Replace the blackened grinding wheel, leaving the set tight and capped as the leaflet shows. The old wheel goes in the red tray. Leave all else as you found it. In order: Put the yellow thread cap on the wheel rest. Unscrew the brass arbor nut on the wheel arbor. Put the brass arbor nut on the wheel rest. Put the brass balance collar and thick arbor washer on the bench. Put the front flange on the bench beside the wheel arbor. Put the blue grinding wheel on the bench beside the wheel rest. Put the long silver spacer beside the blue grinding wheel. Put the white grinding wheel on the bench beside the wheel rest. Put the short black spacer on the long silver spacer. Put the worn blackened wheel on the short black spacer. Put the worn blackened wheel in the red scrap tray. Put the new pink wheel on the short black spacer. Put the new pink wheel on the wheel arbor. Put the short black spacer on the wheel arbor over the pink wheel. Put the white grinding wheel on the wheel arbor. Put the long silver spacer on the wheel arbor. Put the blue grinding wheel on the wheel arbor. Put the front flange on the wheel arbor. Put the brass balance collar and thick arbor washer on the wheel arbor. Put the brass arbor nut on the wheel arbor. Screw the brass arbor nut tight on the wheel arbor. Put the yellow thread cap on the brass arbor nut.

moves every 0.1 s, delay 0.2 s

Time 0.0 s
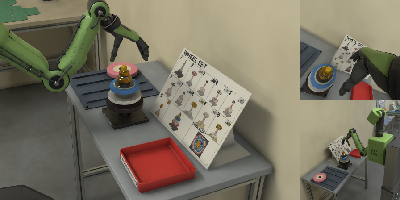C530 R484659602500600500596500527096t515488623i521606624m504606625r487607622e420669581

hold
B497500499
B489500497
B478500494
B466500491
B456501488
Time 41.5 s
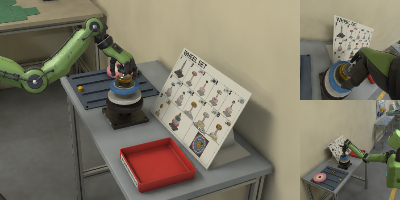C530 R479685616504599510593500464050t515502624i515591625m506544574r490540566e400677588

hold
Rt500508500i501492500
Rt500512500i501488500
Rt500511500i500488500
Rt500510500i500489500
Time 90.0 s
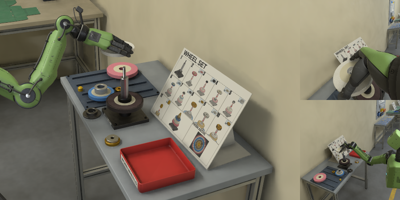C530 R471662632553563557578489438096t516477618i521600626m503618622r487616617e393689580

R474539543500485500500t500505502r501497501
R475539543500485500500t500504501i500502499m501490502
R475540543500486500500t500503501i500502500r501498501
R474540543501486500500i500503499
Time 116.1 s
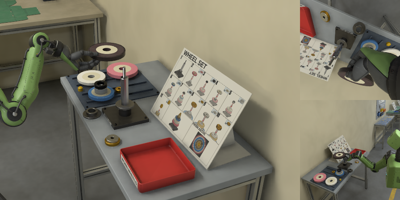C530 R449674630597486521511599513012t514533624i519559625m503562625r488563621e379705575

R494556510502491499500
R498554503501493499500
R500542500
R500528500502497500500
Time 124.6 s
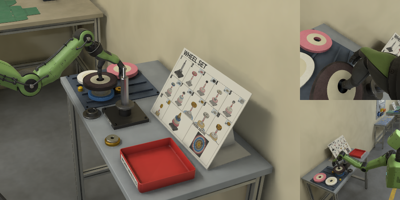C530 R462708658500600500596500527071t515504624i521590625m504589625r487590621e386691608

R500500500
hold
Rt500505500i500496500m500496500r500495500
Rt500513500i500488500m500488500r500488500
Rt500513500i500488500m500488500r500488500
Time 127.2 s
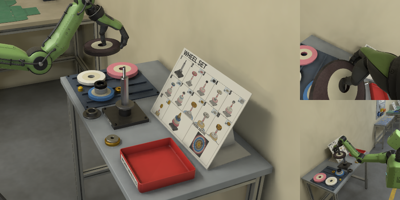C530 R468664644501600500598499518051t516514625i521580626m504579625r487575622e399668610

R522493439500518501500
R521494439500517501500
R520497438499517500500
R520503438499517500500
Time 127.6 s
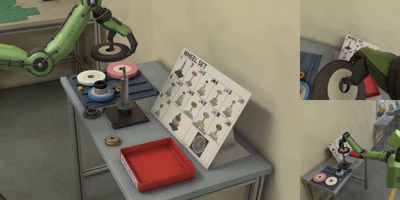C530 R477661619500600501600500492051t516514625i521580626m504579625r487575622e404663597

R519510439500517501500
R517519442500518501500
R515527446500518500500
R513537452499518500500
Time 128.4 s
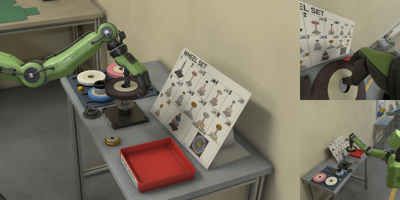C530 R492681575501600500584499446051t516514625i521580626m504579625r487575622e405663573

R499553493500507500500
R498540498500504500500
R498526500
R499511501
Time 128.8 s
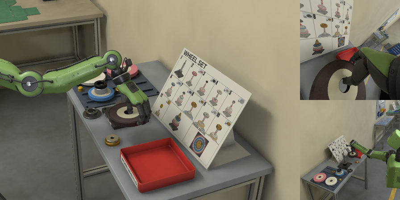C530 R493705569500600500576500435051t516514625i521580626m504579625r487575622e402671570

hold
hold
hold
R499496501501500501500
B500500499
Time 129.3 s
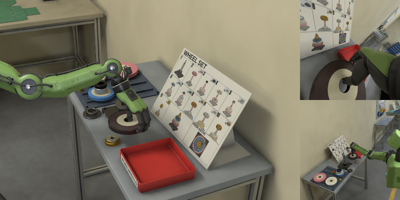C530 R493711569500600499576499435051t515514625i521580625m504579625r487575622e401674570

B498500493
B495500482
Rt501548482r501493499 B491500469
R499496497 B487500456
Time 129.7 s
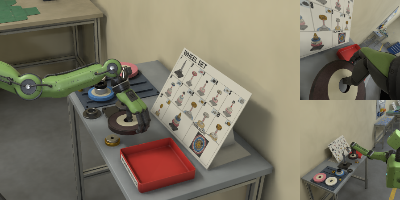C530 R492711567500600499575500434051t516514625i521580625m504579625r487575622e401674570

B484501444
R499496498 B482501434
B480501428
B478502424
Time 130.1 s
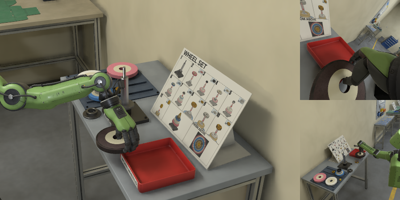C530 R482711535500600499565500424051t515514625i521580625m504579625r487575622e393674553

R499496501 B477502420
B477502420
R499496500501500500500 B477502422
B479502426
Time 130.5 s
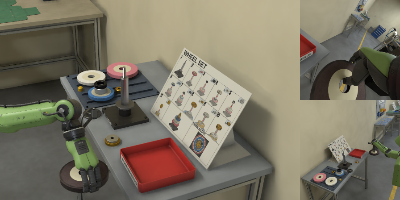C530 R455710486500600499547500412051t515514625i521580625m504579625r487575622e373673524

R499497502 B481501433
B483501442
R501497503 B486501452
B489501463
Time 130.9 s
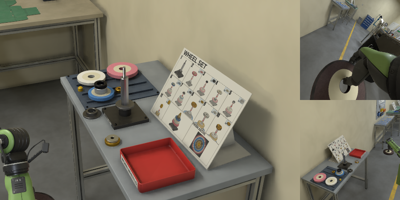C530 R421710448500600500528500404051t514513625i521580625m504579625r487575622e348673501

R501496502 B493500476
R501497503
R502497504 B505500503
B517501516
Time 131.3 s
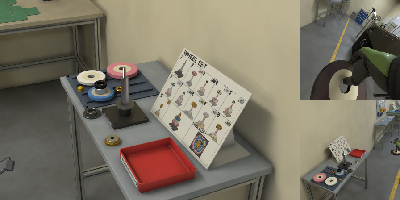C530 R403710432500600500519500402051t514513625i521580625m504579625r487576622e333673491

Rt504549482i499472493 B530501528
R503499503501500501500 B542502537
R503499503 B552502546
B560503554
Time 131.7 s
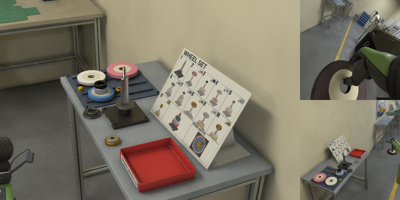C530 R420710442500600500524500403051t513513625i521579625m504579625r487576622e343673495

B565503559
R500497503 B568504561
B567504560
Rt505549482 B563504558
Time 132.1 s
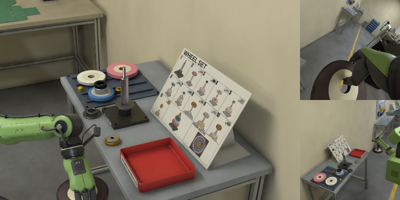C530 R466711475500600500539500408051t514513625i521579625m504579625r487576622e379673513

R499495501 B556503550
B547502542
R498495499 B536501532
B524501522
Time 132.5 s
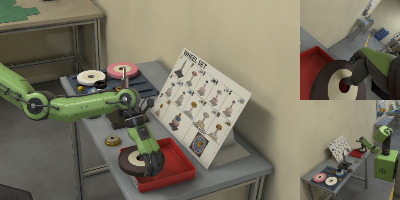C530 R506711515499600500554500416051t516513625i521580625m504579625r487575622e416674539

R498495498 B511501510
hold
R498495497
hold
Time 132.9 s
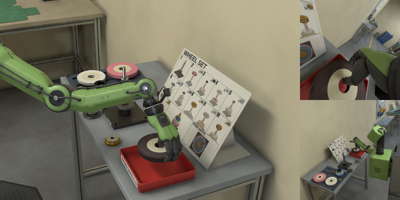C530 R518711529499600499558500418051t516513625i521580625m504579625r487575622e430674552

hold
hold
hold
hold
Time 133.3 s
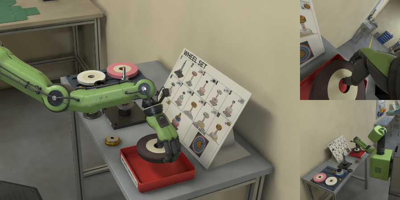C530 R518711528500600500558500418051t516513625i521580625m504579625r487575622e429673551

hold
hold
R495500500501503501500 B500500500
R491504499502507501500
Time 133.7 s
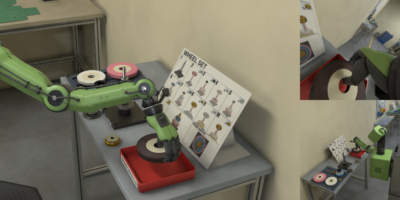C530 R518711528500600500558500418051t516513625i521580625m504579625r487575622e429673551

R488509499502509501500
R489513500503510501500
R492521501
R497526501
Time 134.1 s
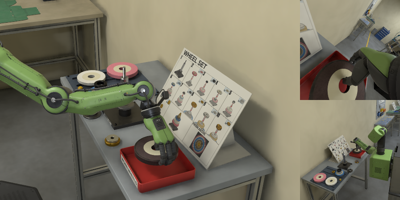C530 R514714528499600501550501413051t516513625i521579625m504579625r487575622e428675551

R499523501501499500500
R500516501501498500500
R501510501501498500500
R501507501501498500500
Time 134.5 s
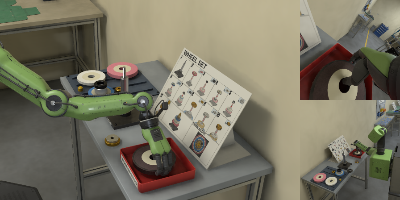C530 R513725528499600502547503412051t516513625i521580625m504579625r487575622e427679551

R501502501
hold
hold
R500500501500500500500t500538490i499479496m501489498r501494499
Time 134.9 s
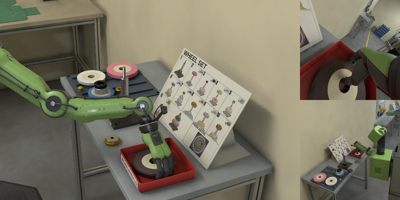C530 R513728528499600502549502413051t516513625i521580625m504579625r487575622e427680552

Rt500514498i500493499m500496499r500498500
Rt500499500i500501500m500501500r500501500
Rt500498500i500502500m500502500r500502500
Rt500497500i500503500m500503500r500504500
Rt500497499i500504500m500504500r500504500
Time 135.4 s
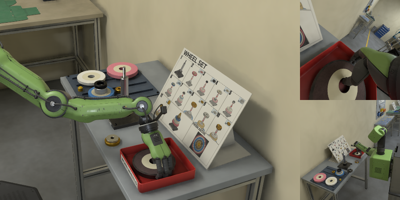C530 R513728528499600502549502413054t516512625i521581625m504580625r487575622e426680552

Rt500489499i500512500m500511500r500512500
Rt499492500i500510500r500512500
Rt499496500i500504500m500504500
Ri500498500
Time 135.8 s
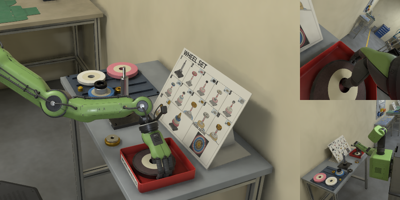C530 R513728528499600502549503413065t516507624i521587626m504586625r487582622e427680552

Rt500502500i500497500
hold
R500499500t500501500
R500490500500501500500
R500479500500502500500
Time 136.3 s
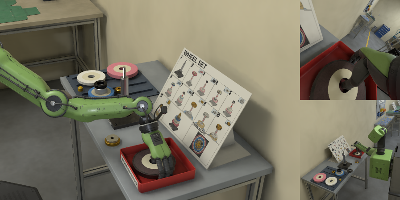C530 R513728528499600502549503413072t515503624i521590626m504590625r487590622e427680552

R500468501
R500463501500501500500
R500459500
R500458500
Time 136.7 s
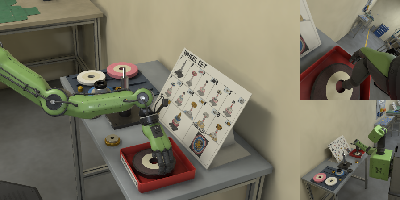C530 R513718528499600502547502412071t515504624i521590626m504590625r487590622e427678551

R500454501500497500500
R500448503500494501500
R502442507501490501500
R505440513502486501500
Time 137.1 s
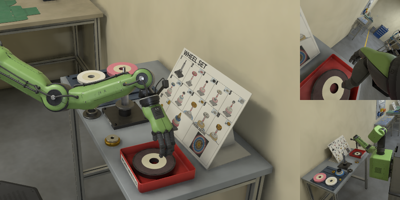C530 R513700528499600502549502413071t515504624i521590626m504590625r487590622e429672550

R508442521502482501500
R511445528503478501500
R514451537503475501500
R515457543502473500500
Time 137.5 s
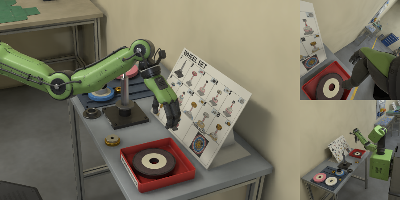C530 R516676535497600504567505426071t515504624i521590626m504590625r487591622e434662552

R516464550502474499500
R515469554502475499500
R513474558501477499500
R511478560501479498500
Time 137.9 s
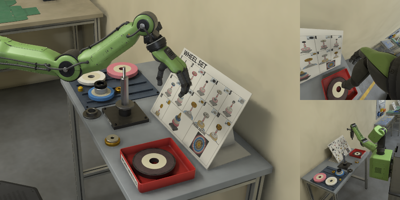C530 R522659553495600506589508455071t515504624i521590626m504590625r487591622e439649562

R509483561501481498500
R507487562501482499500
R504489563500483499500
R502488563500484498500
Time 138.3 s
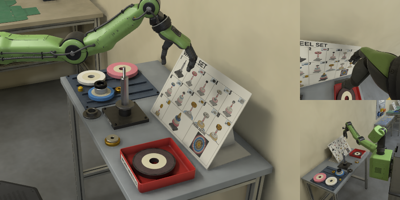C530 R526651578495600505598506484071t515504624i521590626m504590625r487591622e441639575

R499487564500484498500
R496487563499484498500
R493486563499484497500
R491488561499486497500
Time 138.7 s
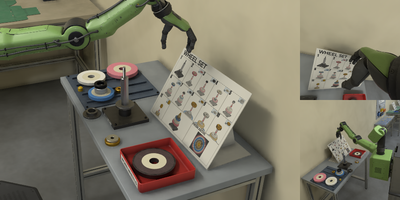C530 R526647604495600503600504507071t515504624i521590626m504590625r487591622e441632588

R490500554499489497500
R491515543498493497500
R495524525499498499500
R499523510500501500500
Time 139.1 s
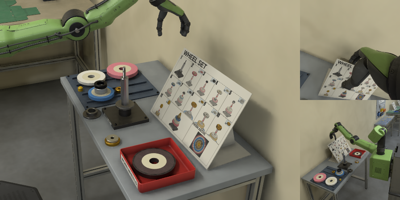C530 R523645627499600500597501525071t515504624i521590626m504590625r487591622e438629600

R500513501
R499505500
hold
hold
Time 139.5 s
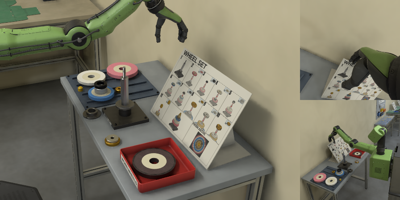C530 R522652631500600500597500525071t515504624i521590626m504590625r487591622e438639604

hold
R500499500 B495500498
B486500496
B476500493
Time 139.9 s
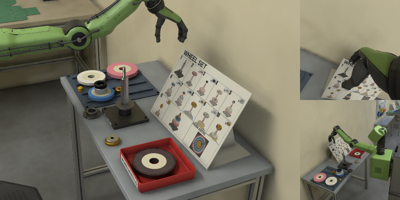C530 R522652631500600500597500525071t515504624i521590626m504590625r487591622e438639604

B466500491
B457500489
B449501486
B442501483
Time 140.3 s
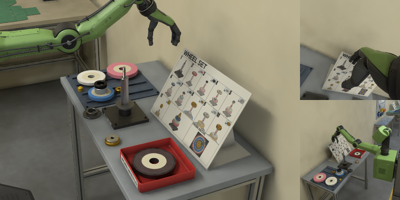C530 R513652621500600500597500523071t515504624i521590626m504590625r487591622e431639597

B436501482
B432501482
B429501479
R500500500 B428501479
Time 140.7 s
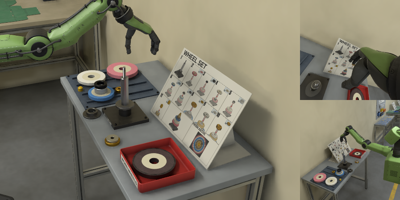C530 R492652600500600500598500518071t515504624i521590626m504590625r487591622e410639581

B428501479
B430501479
B433501479
B437501481
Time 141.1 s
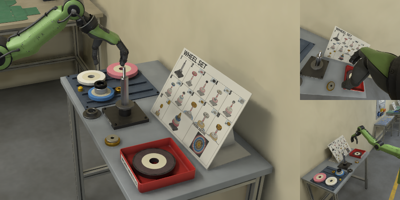C530 R465652576500600500599500512071t515504624i521590626m504590625r487591622e382639562

R500500501 B444501483
B451501486
B460501488
B468501492
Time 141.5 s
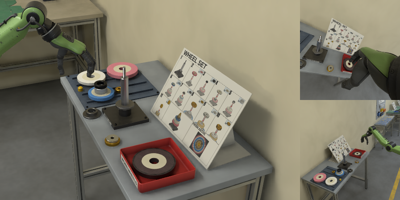C530 R440652556500600500600500507071t515504624i521590626m504590625r487591622e356639546

B478500495
B489500498
B500500502
B511500509
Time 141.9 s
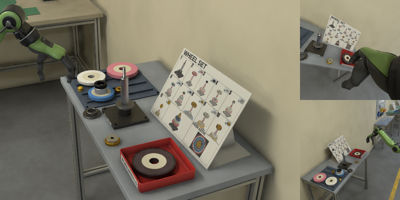C530 R428652547500600500600500505071t515504624i521590626m504590625r487591622e342639538

B522501519
B533501529
R502502503 B542501537
R502502503 B551502545
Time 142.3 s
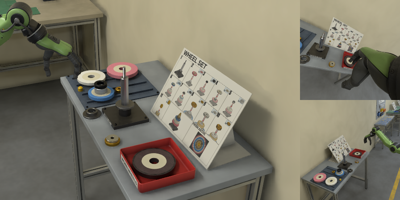C530 R435652557500600500600500509071t515504624i521590626m504590625r487591622e346639542

B558503554
B564504560
R500501503 B568504562
B571504564
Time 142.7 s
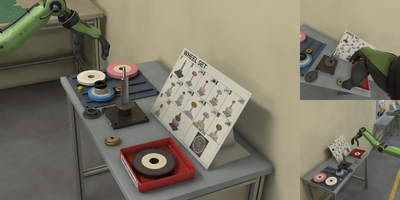C530 R454652595500600500597500523071t515504624i521590626m504590625r487591622e367639566

B571504565
B569504565
B566504563
B561504557
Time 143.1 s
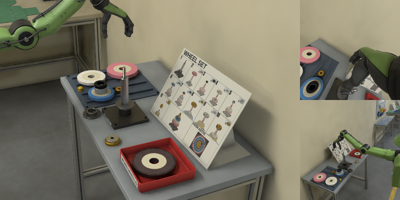C530 R472652649500600500591500541071t515504624i521590626m504590625r487591622e391639603

B555503551
R499498499 B547502542
B538502534
R499498498 B528501525
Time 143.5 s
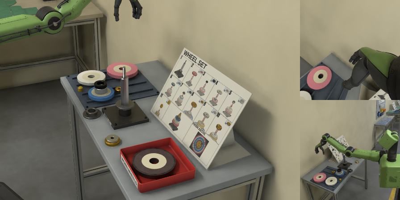C530 R478653697500600500584500555071t515504624i521590626m504590625r487591622e406639640

R499498498 B517501515
R500498496
hold
hold
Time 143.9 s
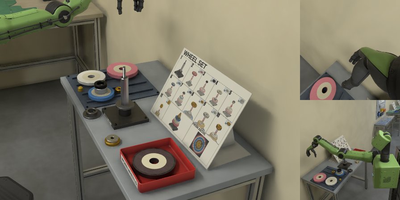C530 R479653717500600499580501560071t515504624i521590626m504590625r487591622e412639659

hold
hold
hold
hold
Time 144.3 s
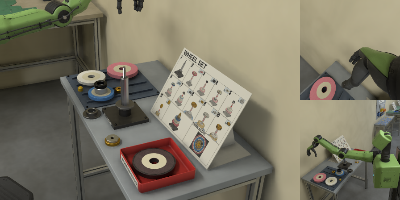C530 R479652715500600500580500560071t515504624i521590626m504590625r487591622e412639658

hold
hold
hold
R501495501500499500500
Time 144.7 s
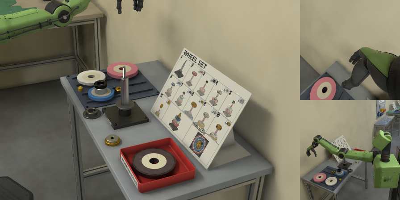C530 R478652716500600500580500560071t515504624i521590626m504590625r487591622e412639659

R503493503500498500500
R505511505500500500500
R506537507500502500500
R507556507500503500500
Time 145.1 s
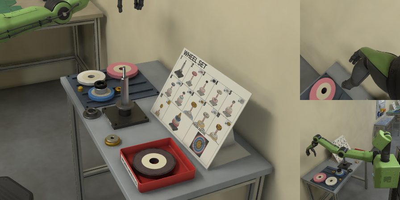C530 R479650717500600500579500561071t515504624i521590626m504590625r487591622e411636659

R507560506500503500500
R505561503500503500500
R502559501500503500500
R500560499500503500500
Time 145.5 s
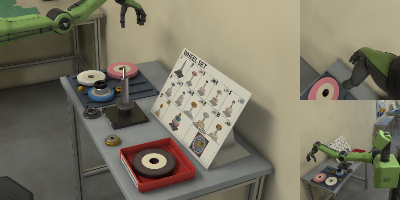C530 R482673719500600499582501558071t515504624i521590626m504590625r487591622e411647659

R499560498501503500500
R498557497501503499500
R497551495501503500500
R497538495
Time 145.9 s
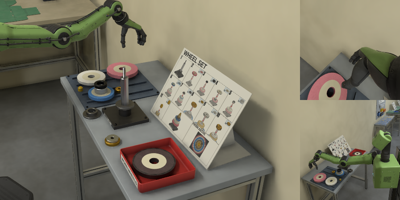C530 R482697719500600500584500554071t515504624i521590626m504590625r487591622e410662657

R497525496500501500500
R498512498
hold
R500500500
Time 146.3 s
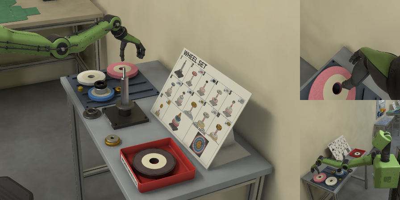C530 R481712717500600500586500552071t515504624i521590626m504590625r487591622e407672654

hold
R500501500
R499508500
R499517501
R499524501
R499524500
